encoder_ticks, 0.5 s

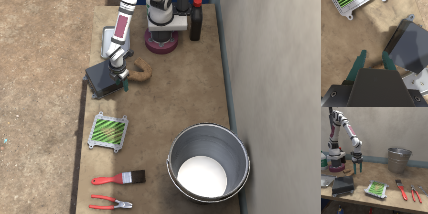R joints 28 28 110 -13 50 1, 328 -179 112, -1 0 -100, -67 -74 1, 40. Camera 1143 -10 1437, -47 0 -88, 2 100 -1
2371,2362,3302,1895,2613,2061,40

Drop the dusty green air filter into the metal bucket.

2313,2504,3121,1890,2653,1864,40
